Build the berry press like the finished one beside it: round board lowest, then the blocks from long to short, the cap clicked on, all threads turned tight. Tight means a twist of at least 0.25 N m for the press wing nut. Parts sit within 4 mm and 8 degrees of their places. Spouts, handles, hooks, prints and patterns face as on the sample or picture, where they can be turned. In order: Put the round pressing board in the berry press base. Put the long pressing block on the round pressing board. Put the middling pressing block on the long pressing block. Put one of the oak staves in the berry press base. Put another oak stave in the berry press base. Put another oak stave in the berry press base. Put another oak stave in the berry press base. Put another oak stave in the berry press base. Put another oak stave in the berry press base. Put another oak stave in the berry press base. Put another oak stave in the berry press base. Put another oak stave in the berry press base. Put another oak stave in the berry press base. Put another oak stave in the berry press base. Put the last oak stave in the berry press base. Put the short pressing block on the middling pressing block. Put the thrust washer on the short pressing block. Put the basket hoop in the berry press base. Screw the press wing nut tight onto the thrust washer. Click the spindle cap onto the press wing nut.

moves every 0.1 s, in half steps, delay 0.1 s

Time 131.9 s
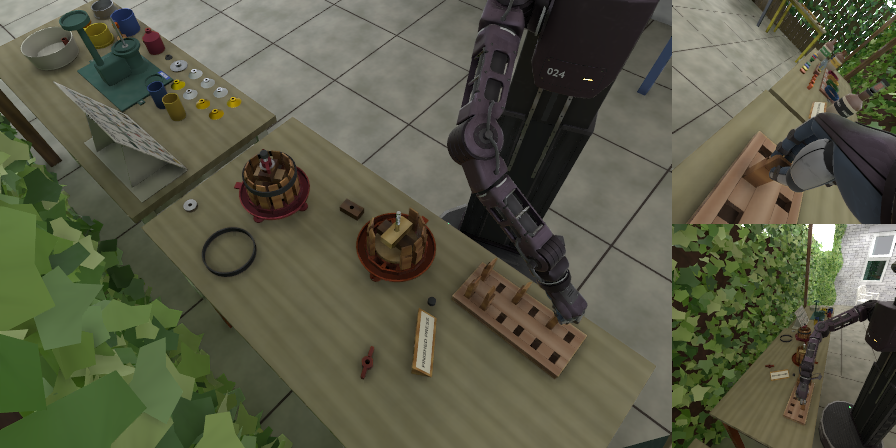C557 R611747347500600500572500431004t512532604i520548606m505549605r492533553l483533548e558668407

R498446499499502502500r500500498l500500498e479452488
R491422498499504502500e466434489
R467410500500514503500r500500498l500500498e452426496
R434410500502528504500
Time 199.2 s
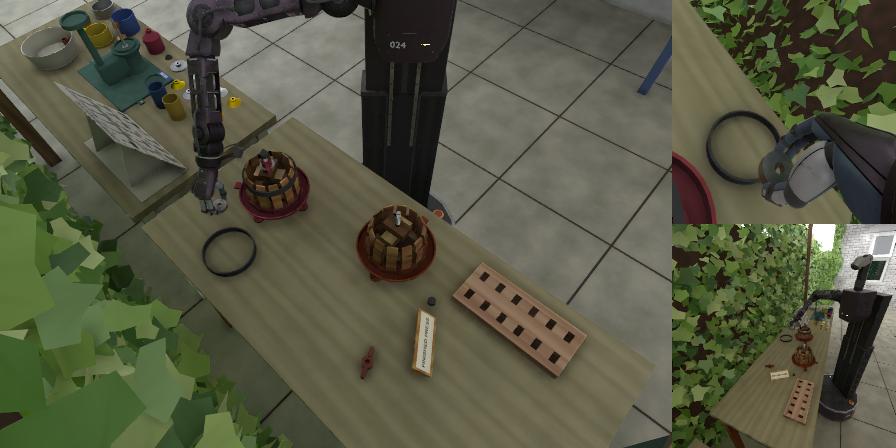C557 R406741426510599496465500406033t513514604i520559605m505560605r492534548l482534543e417648493

R558476477500466500500r499501499l500501500
R565474475501464498500
R572474472501462498500
R582470470501460498500
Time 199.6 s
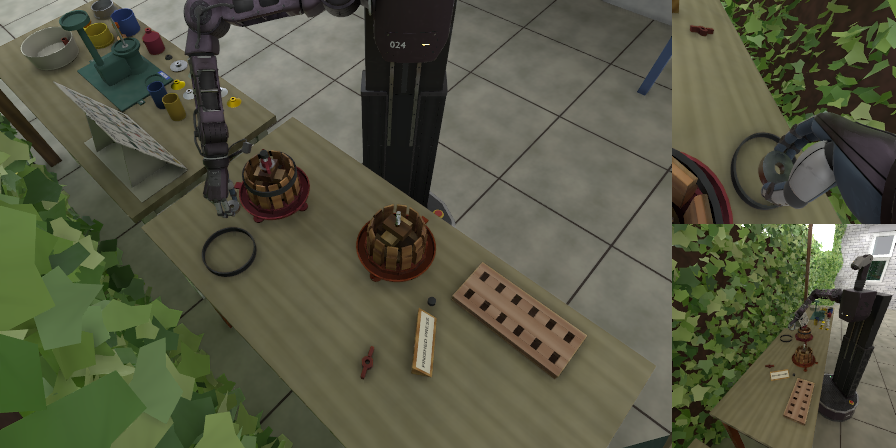C557 R416737421510599498488499401033t513514604i520559605m505560605r491535547l482535543e417645491

R602464463500454500500e498496476
R620456456500452500500
R630452454500456500500
R630456459500466500500
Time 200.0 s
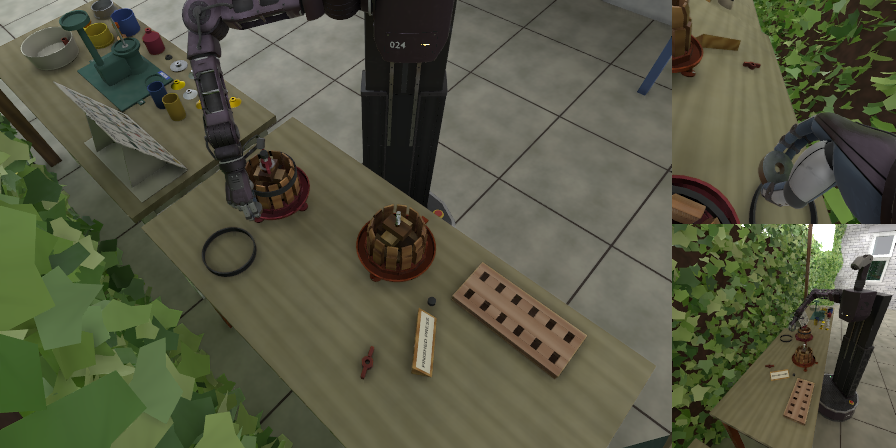C557 R435730414510599502519500402033t513514604i520559605m505560605r491535547l482535543e417645486

R633456459498472499500
R631458462500480500500
R631460465500488500500
R633462466
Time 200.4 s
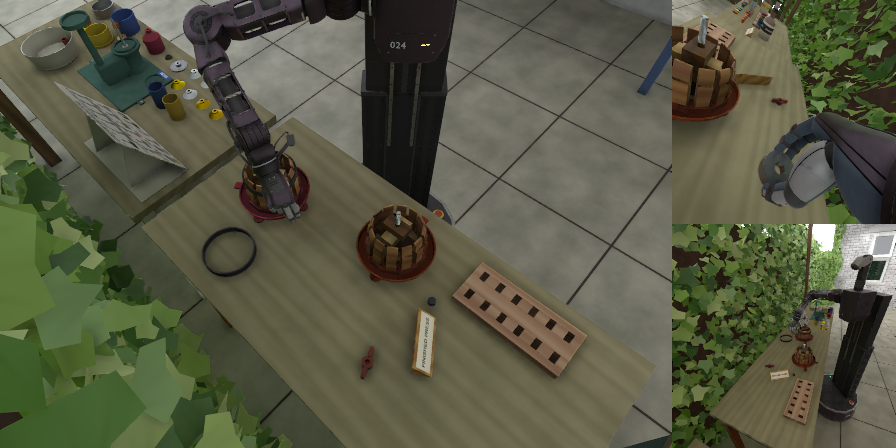C557 R461721406510599504539500408033t513514604i520559605m505560605r491535547l482535543e419647477

R632464470501502498500
R634464474501510498500e538522415
R634464477498518499500
R635468483498526499500
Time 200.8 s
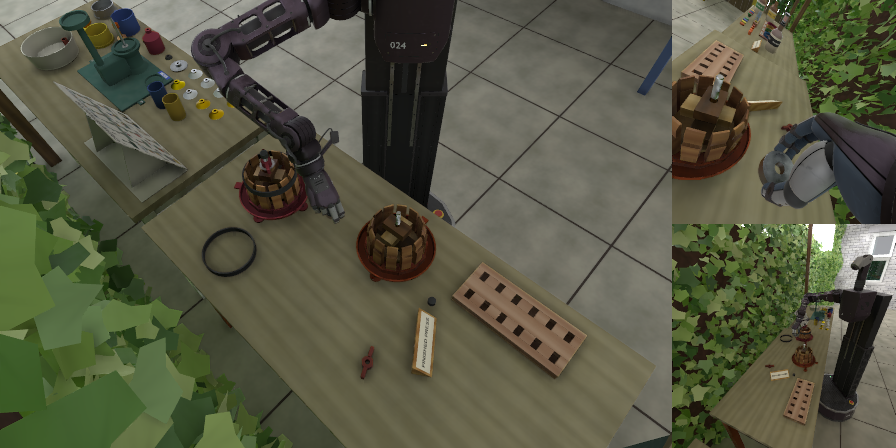C557 R488714400510599505538501408033t513514604i520559605m505560605r491535547l482535543e425652461

R635474488500534500500
R622484496500536500500e592536407
R594498502498530499500e579518427
R561510509498520499500e554506453
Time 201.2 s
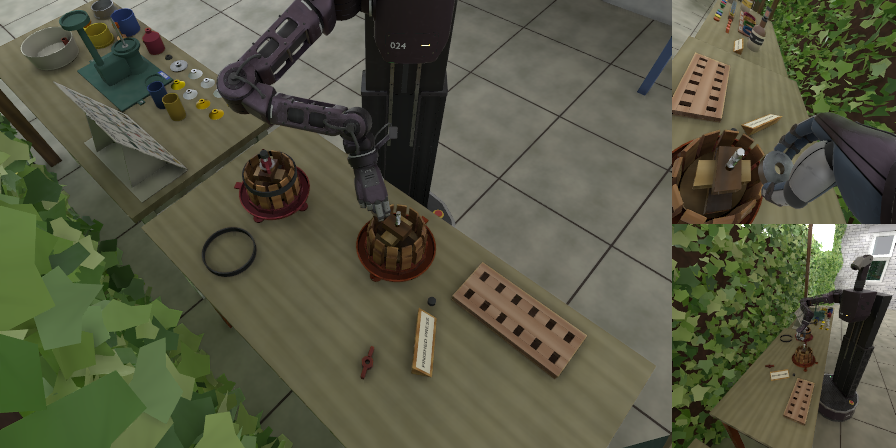C557 R514709397510599502518500402033t513514604i520559605m505560605r491535547l482535543e441660441

R527512508e524498478
R506508505e509494492
hold
R502502501502500501500
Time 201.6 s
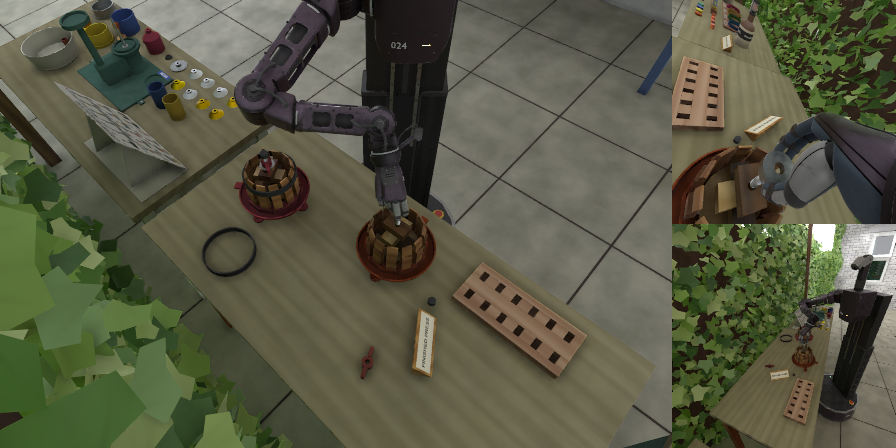C557 R522711398511599500509499400033t513514604i520559605m505560605r491535547l482535543e448660435

hold
hold
hold
hold
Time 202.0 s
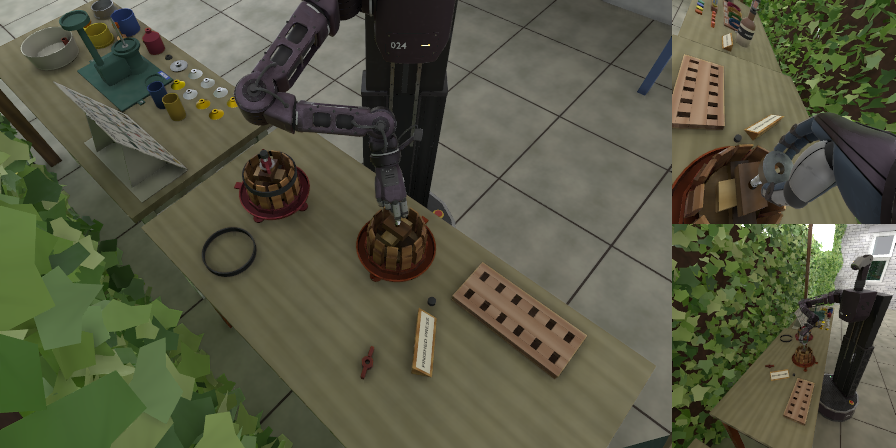C557 R522711398511599501509500400033t513514604i520559605m505560605r491535547l482535543e448660435

R500498503
R501500506
R502500504
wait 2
R506500499497500500500
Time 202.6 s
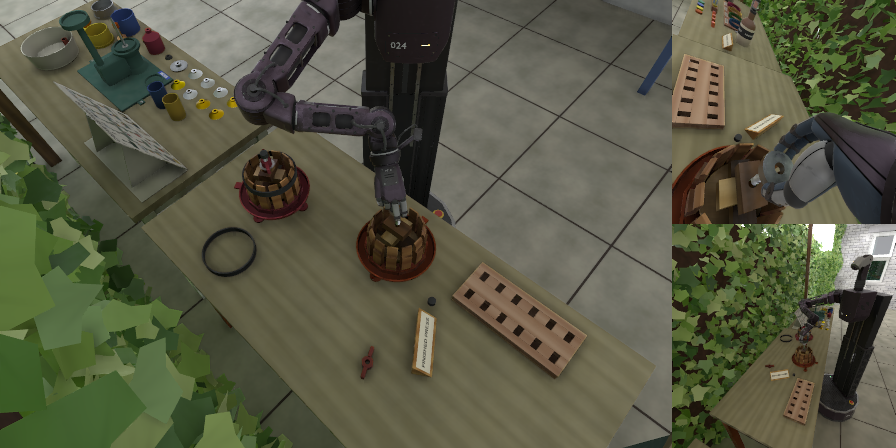C557 R522711398511599501509500400033t513514604i520559605m505560605r491535547l482535543e448660435

R508502499493500502500e506494492
R507506501e507490491
R504506501e503488492
R503508502
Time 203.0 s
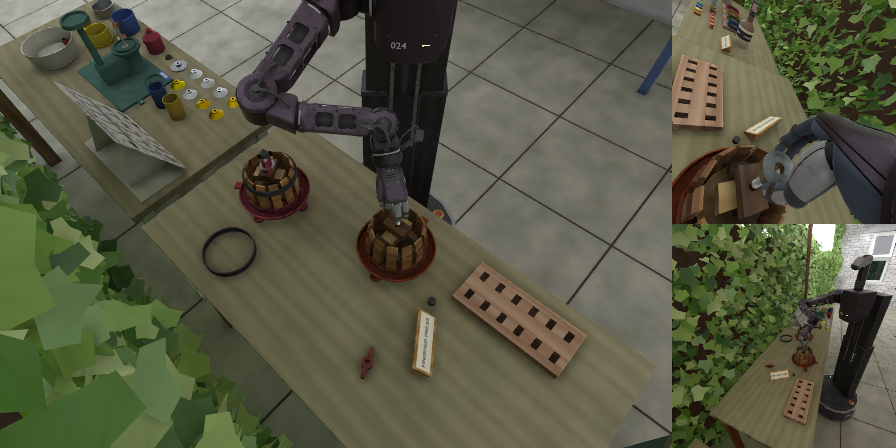C557 R523712398510600498509497400033t513514604i520559605m505560605r491535547l482535543e449659434

R502508501
R502514501
R502518501
R503530502
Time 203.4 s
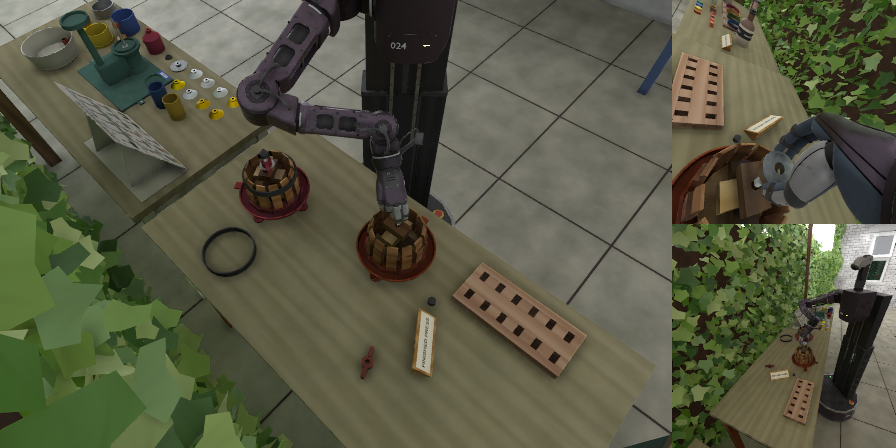C557 R522715398510600498509497400033t513514604i520559605m505560605r491535547l482535543e450659434

R503538502
R502546501
R502544501i498492498m501492498r500501500
R502534501
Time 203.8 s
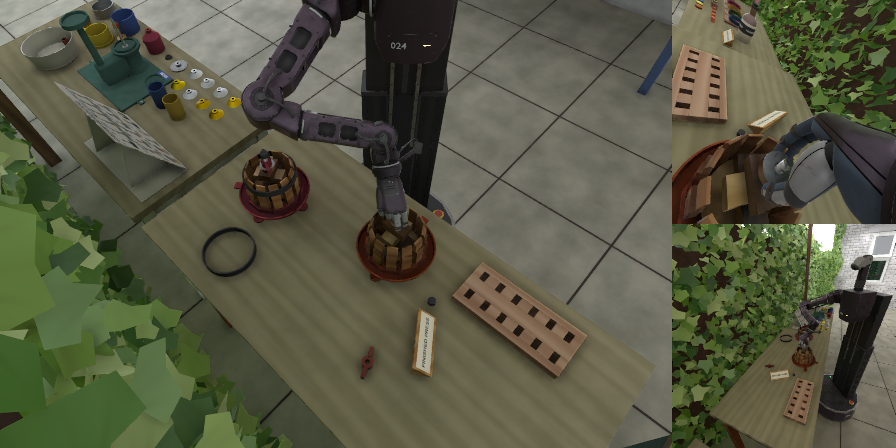C557 R522723398510600498509498400033t513514604i520559605m505560605r491535547l482535543e451664435

R503522502
hold
hold
hold
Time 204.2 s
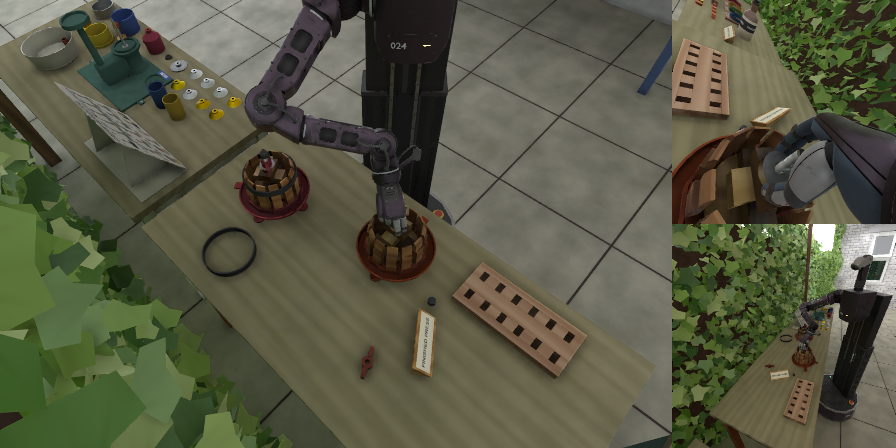C557 R523727398510600498509497400033t513514604i520559605m506560605r491536547l482535543e451667436

R502500501t501512498i499494498m500494498
R502502501t500504500i500498500m500498500e500494497
Rt500499500i500501500m500501500
Rt500497500i500503500m500503500
Rt500495500i500505500m500505500
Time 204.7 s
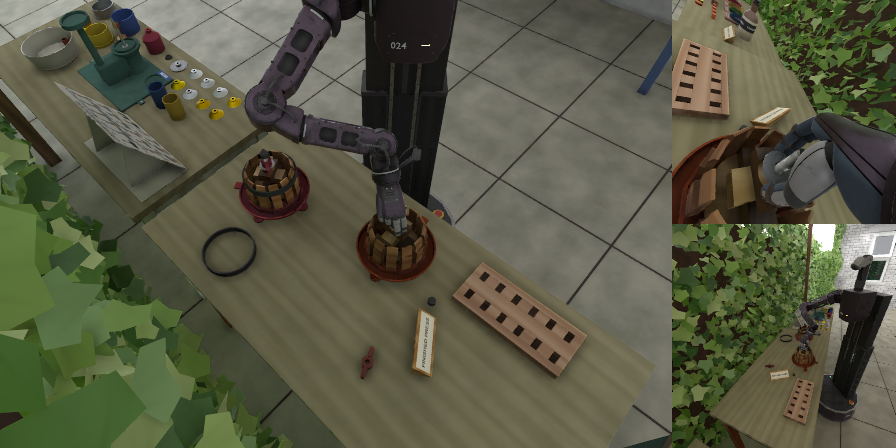C557 R523727398510599498509497400035t512513604i520560605m506561606r491536547l482535543e451666435

R500496503t500492500i500511500m500511500r500498502l501498502
R493476502500498500500t500492500i500509500m500509500r500499503l500499502
R477456500502496501500t500497500i500505500m500505500r500498506l500499505
R438460498505486504500t500502500l500499504
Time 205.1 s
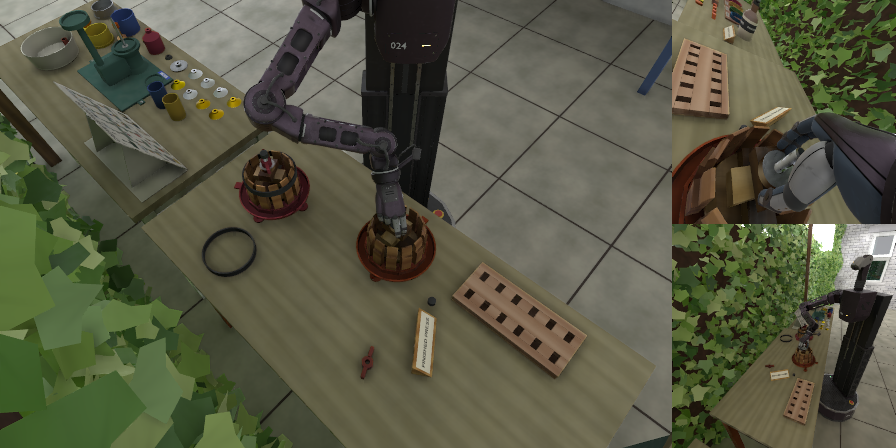C557 R522726398510600498510498400052t512506604i520570605m506570606r491535549l482534544e451665436

R401482497509474505500r500500502l500500502e419436549
R377502499509468505500r500500502l500500501
R373512498511466506500l501500501
R374512499509466507500l501499502
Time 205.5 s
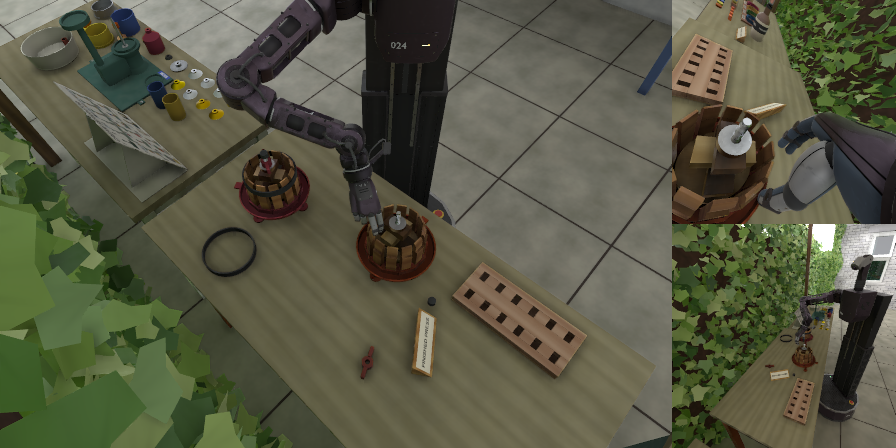C557 R504721397507600504525503403051t512507604i520571605m506571606r491534553l481533548e436654444

R373504498509466507500m499500500r500500502l501500501
R377490499508466509500r500500501l500500501e468434538
R381476497508466509500e476440532
R406470498505474506500e481462531
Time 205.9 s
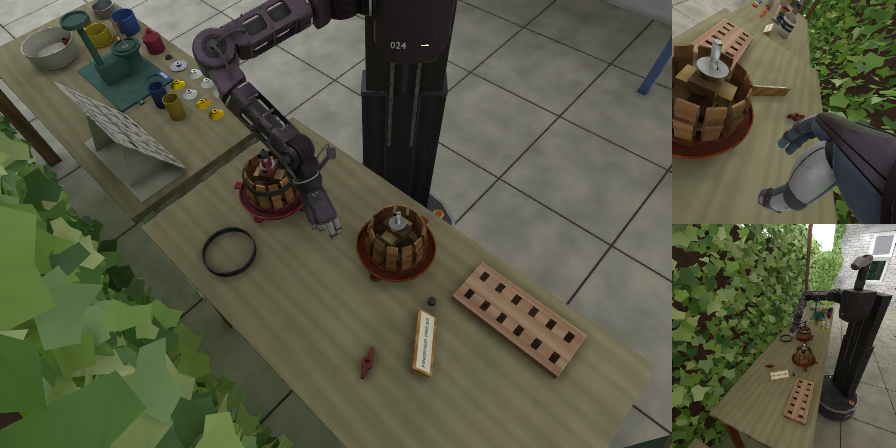C557 R477722397500599512546511412051t512508604i520571605m505571606r491534555l482533550e427643454

R433474501504484505500
R466484501502492504500
R492494501502496501500
hold
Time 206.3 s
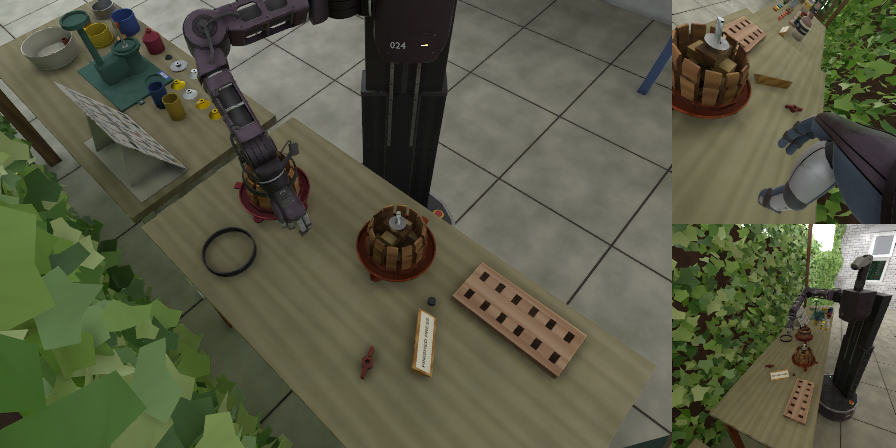C557 R462717396495599514557514419051t512508604i520571605m505571606r491534555l482533550e424638460

hold
hold
R503502502
R503512502e499512502
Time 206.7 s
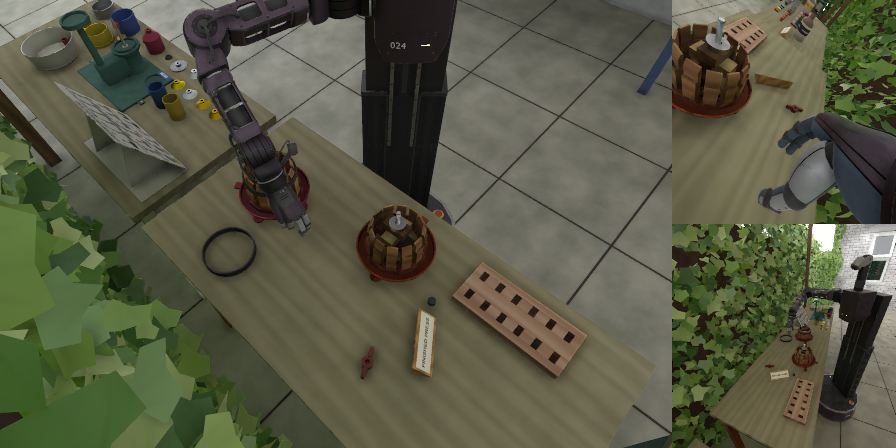C557 R462717396495599514557515419051t512508604i520571605m505571606r491534555l482533550e424638460

R502526501e499528502
R502538501e499542502
R502548501e499550502
R502558501e501556498
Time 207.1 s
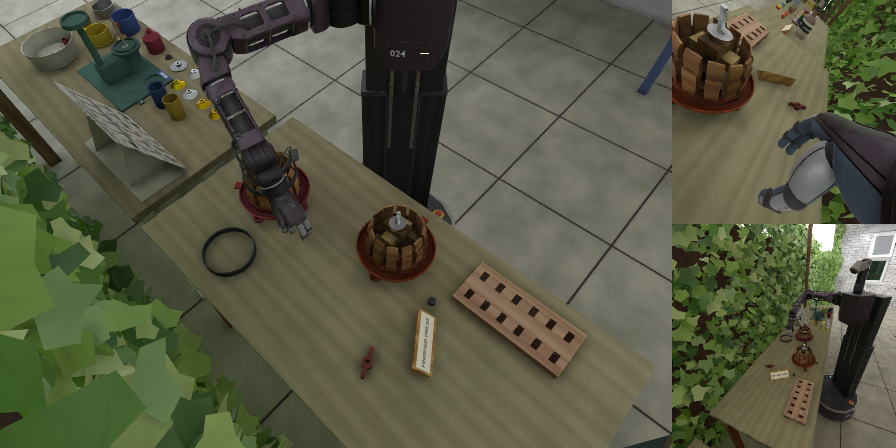C557 R462724396495599514557515419051t512508604i520571605m505571606r491534555l482533550e424643459

R503560500e501556498
R503552500e501550498
R503542502e499544502
R503540502e499542502
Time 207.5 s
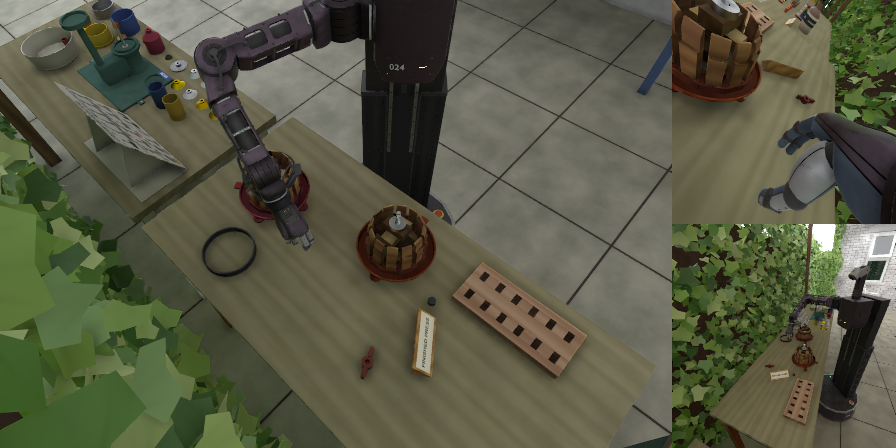C557 R462735396495599514557515419051t512508604i520571605m505571606r491534555l482533550e424654459

R502544501e499546502
R503550500e500550500
R503548500e499550502
R502546501e499548502
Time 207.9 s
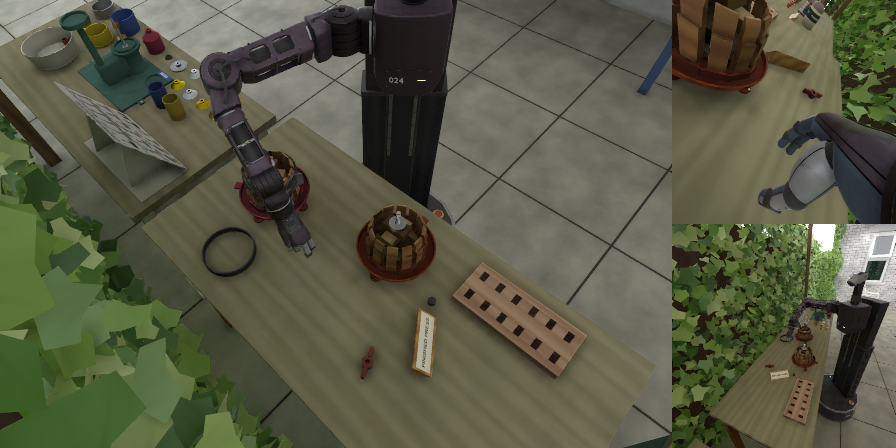C557 R462745396495599514557515419051t512508604i520571605m505571606r491534555l482533550e424663459

R502540501e498546503
R502530501e497540508
R503516502
hold
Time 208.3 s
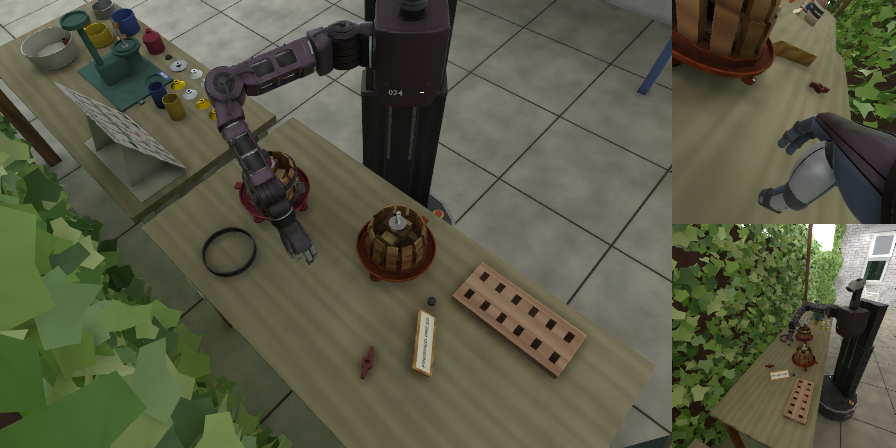C557 R462753396495599514557515419051t512508604i520571605m505571606r491534555l482533550e424672459

hold
hold
hold
R476494502500492503500t500507500i500493500m500493500
R446488504502480504500t500512500i500488500m500488500
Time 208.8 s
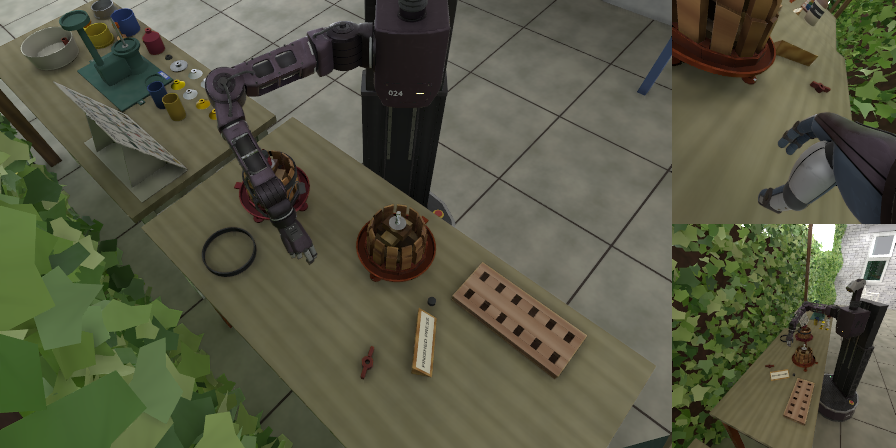C557 R462753397495599514557515419051t512508604i520571605m505571606r491534555l482533550e424673460

R410498506504464508500t500512500i500488500m500488500
R387512506505452509500t500510500i500494500m500494500
R374526506506444512500t500503500i500495500m500495500
R380532505503444512500t500503500i500497500
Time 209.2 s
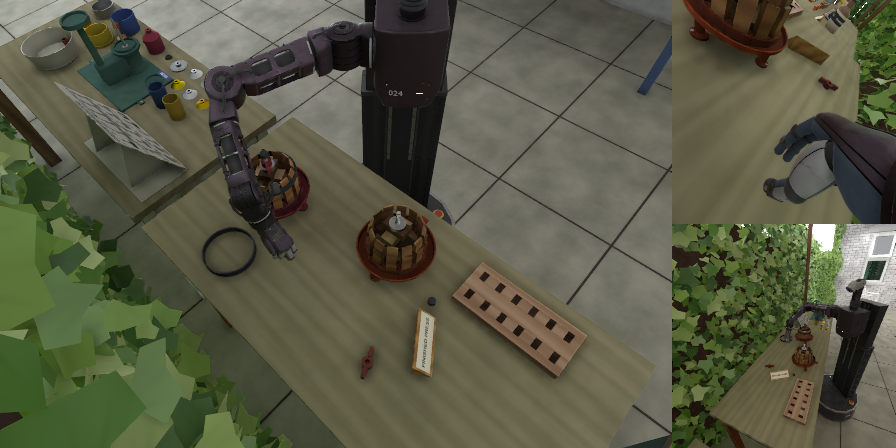C557 R445753397487598515572519434026t513520605i520559606m505559606r491534555l482533550e423675462

R407536506501458511500t500503499i500496499m500496499
R439536503499474507500t500500499i500499500m500499500
R470524502499488504500t500501500
Ri500501500
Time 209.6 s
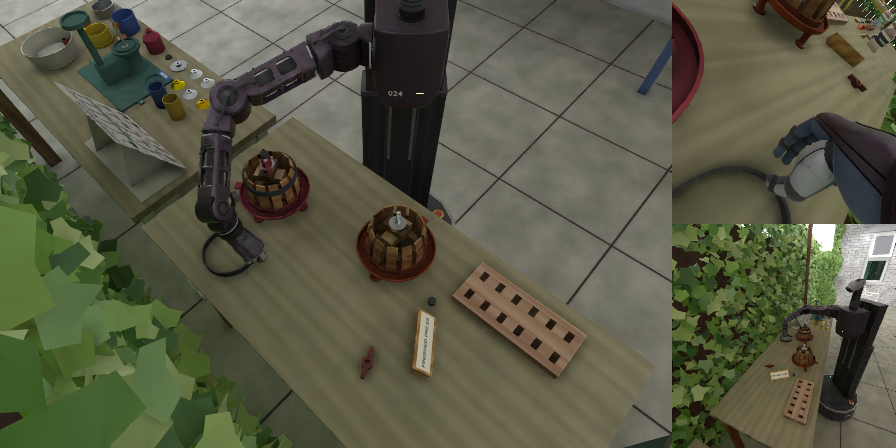C557 R425760398478597511587525458019t513523604i520555605m505555605r491534555l482533550e425682458

Rt500500501
R502498501
hold
R502508501t500506500i500496501m500494500
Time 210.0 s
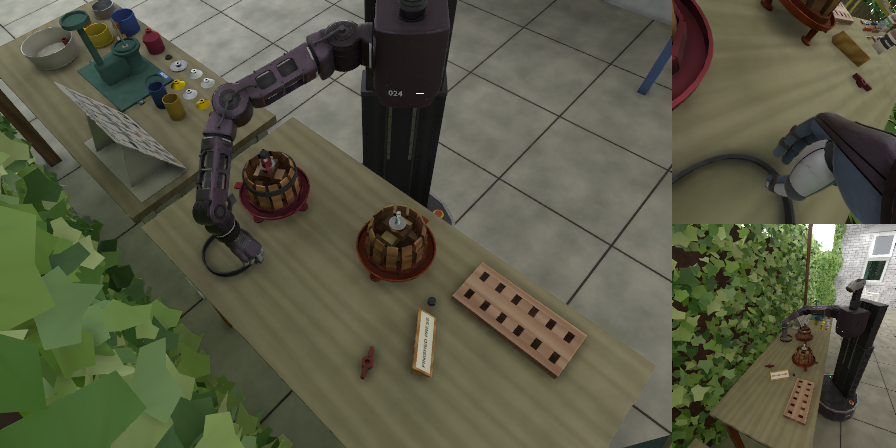C557 R424761398477597510588526460021t512522605i520556605m505556606r491534555l482533550e426683457

R502524501502500501500i500496501
R502534501t500506500i500495500m500494500e512514481
R502532501t500506499i500492499m500494499e511514486
R502520501t500505500m500494500
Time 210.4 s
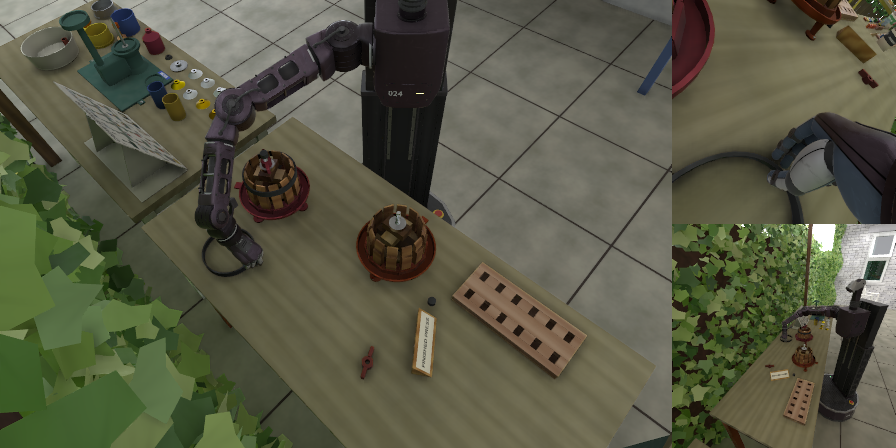C557 R423766398476596511588526460009t513528605i520551606m505550606r491534555l482533550e427685456

Rt500505500i500494500m500494500
Rt500504500i500495500m501500500
R500500503t501507498i499497499m500496498
Rt503521490i498491495m499490494r500500498l501500498
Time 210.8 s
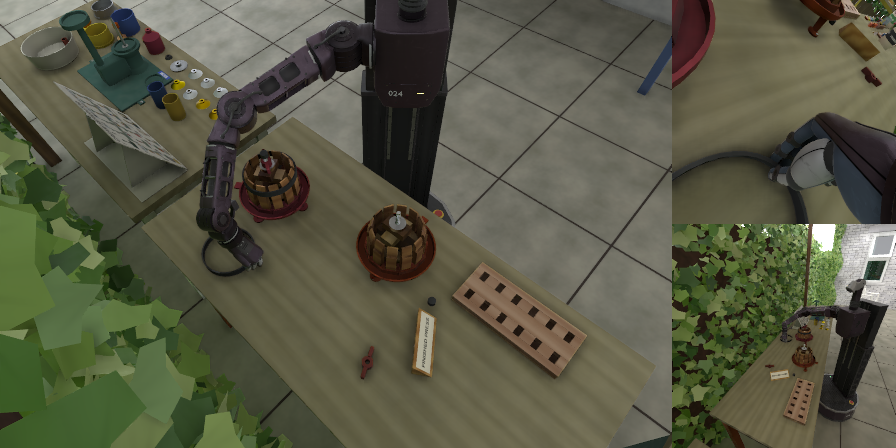C557 R424768398476596511588526460002t513531605i520545606m505546606r491534555l482533550e428686455

Rt505532481i496486492m498484490
Rt505534478i496484491m499483489r500500497
R504496501t505535479m499482489l501500498
R504486501r500500498
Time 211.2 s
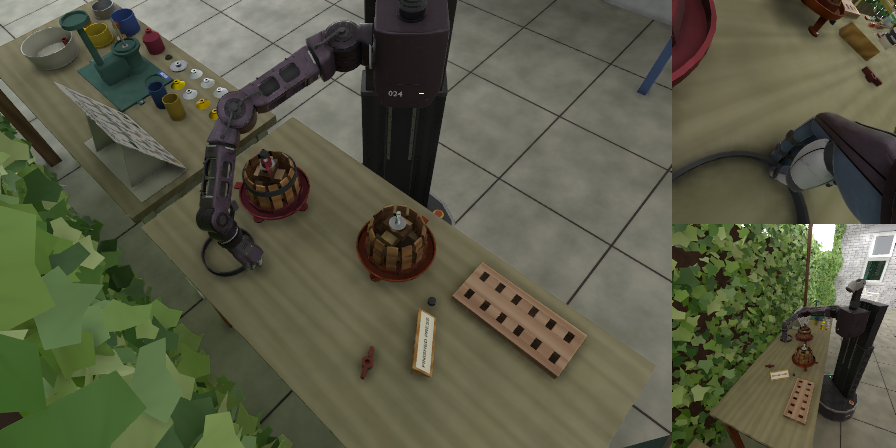C557 R423768398476597511588526460000t513533604i520544604m505545605r492534553l482533548e428686455

R506470499t505534479r500500498l500500498
R520446490500500500500r500500498l500500498
R540422481498500499500
R568412471500502497500m499483489r500500498l500500498
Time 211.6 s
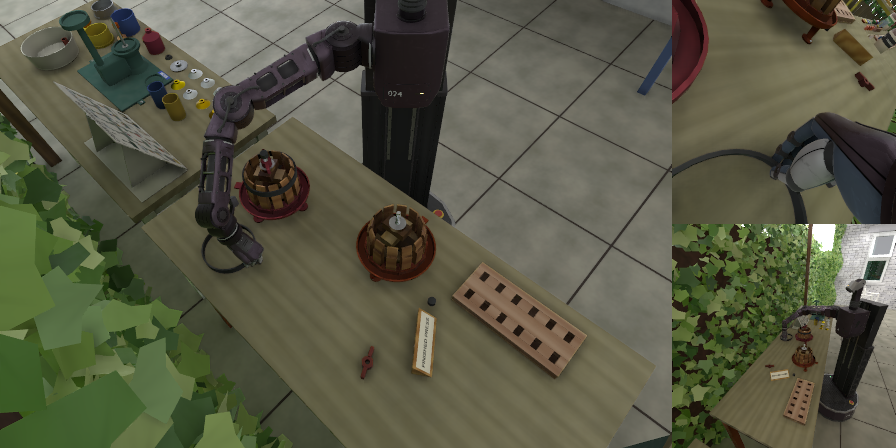C557 R426761397477597511588526460000t512533604i519544604m505544605r492534551l482533545e427683456

R587410469498504496500e497454498
R603416468498504496500e503454490
R609418473496504495500r500501498l500501499
R616422478498504496500
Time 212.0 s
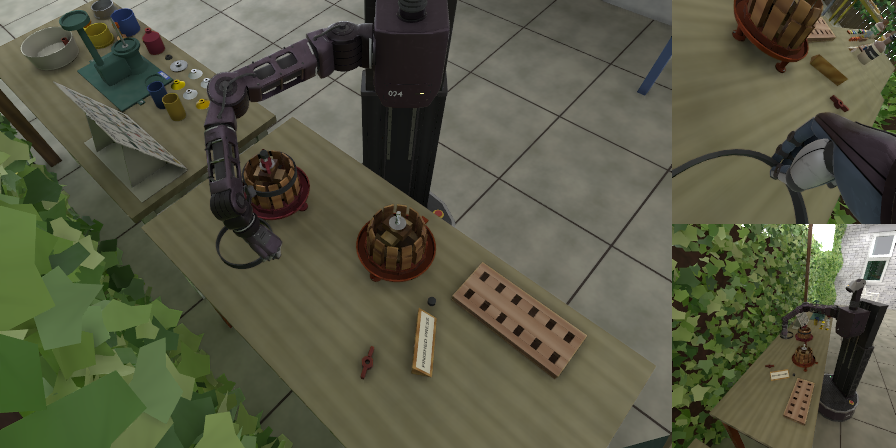C557 R444743390480597510588523457000t512533604i519544604m505544605r492534549l482533544e426674456

R615426483498504496500
R616428484498506493500e519462472
R618430485498506493500e524458468
R621434487496504495500e529458466
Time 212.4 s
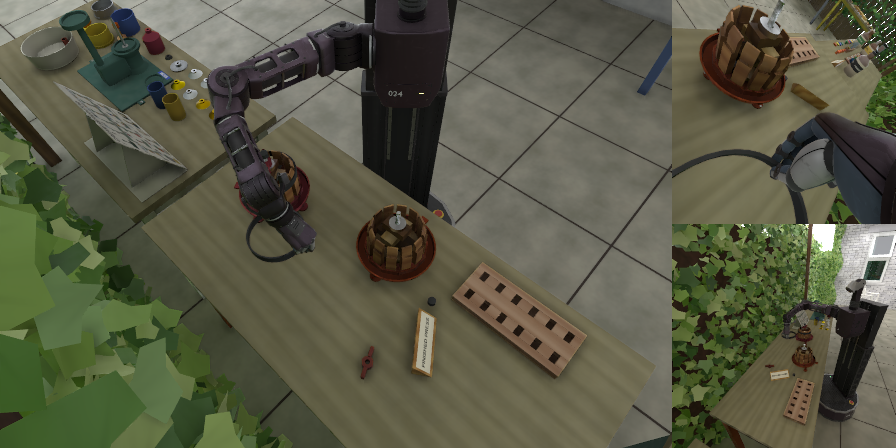C557 R467729386484598508587518454000t512533604i519544604m505544605r492534548l482534543e428667452

R621436490496504495500
R623438494496504495500
R624440497496506495500
R626446501496506495500e554456456
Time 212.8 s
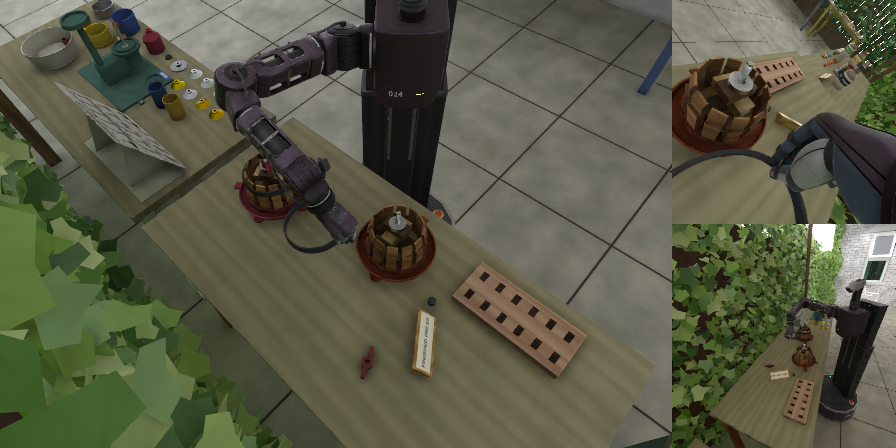C557 R492716385487599506586514451000t512533604i519544604m505544605r492534548l482534543e436659444

R629448504498504493500e561452457
R631456508496504495500
R631466510496506495500
R628490518496506495500
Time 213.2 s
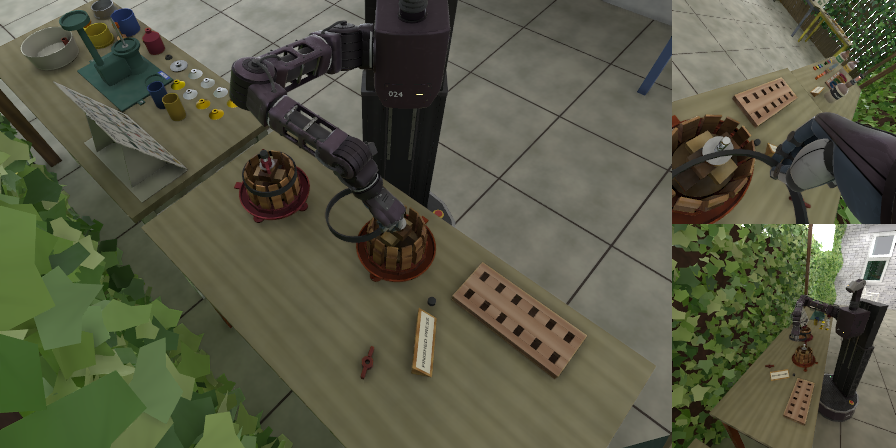C557 R518707385491600504585510448000t512533604i519544604m505544605r492534548l482534543e447650435

R614516525496504495500e573478465
R576540523498502496500e554492473
R536548515
R509536507
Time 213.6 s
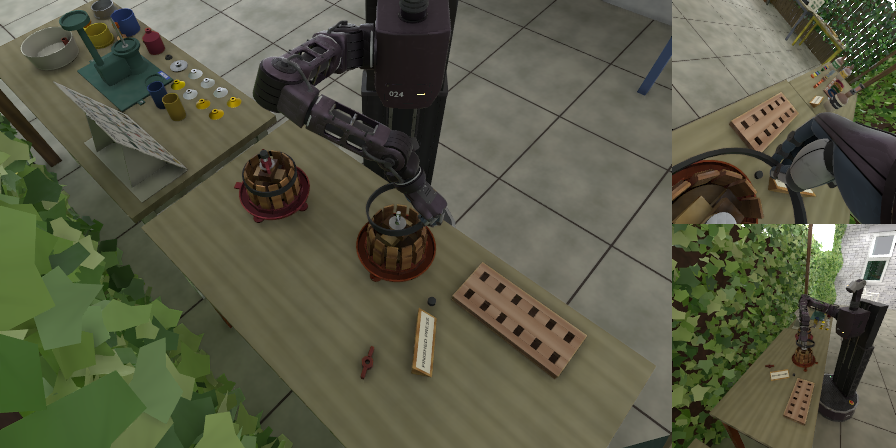C557 R537711389495600503584506446000t512533604i519544604m505544605r492534548l482534543e462645428

R502520504
R502506501
hold
hold
